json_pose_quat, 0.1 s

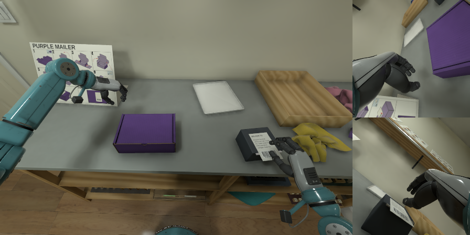R 386 -322 929, 84 10 -53, 53 6 85, 23, tips 15 28 125, 21 65 125, 4 66 125. L 623 260 927, 17 5 -98, -51 86 -5, 30, tips 15 -25 124, 21 -69 125, 4 -70 125. Base. Head 0 49. Camera 152 1 1352, 66 0 -75, 0 -100 0
{"right": {"position": [0.386, -0.322, 0.929], "rotation": [0.321, 0.583, 0.654, 0.361], "gripper": 0.023, "thumb": [0.015, 0.028, 0.125], "index": [0.021, 0.065, 0.125], "middle": [0.004, 0.066, 0.125]}, "left": {"position": [0.623, 0.260, 0.927], "rotation": [0.090, -0.265, 0.960, 0.000], "gripper": 0.030, "thumb": [0.015, -0.025, 0.124], "index": [0.021, -0.069, 0.125], "middle": [0.004, -0.070, 0.125]}, "base": [0.000, 0.000, 0.000], "head": [0.000, 0.849]}

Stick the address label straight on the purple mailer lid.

{"right": {"position": [0.384, -0.322, 0.930], "rotation": [0.321, 0.582, 0.653, 0.362], "gripper": 0.022, "thumb": [0.015, 0.028, 0.124]}, "left": {"position": [0.622, 0.259, 0.929], "rotation": [0.091, -0.265, 0.960, 0.000], "index": [0.022, -0.068, 0.126], "middle": [0.004, -0.069, 0.125]}, "base": [-0.028, -0.008, -0.002]}
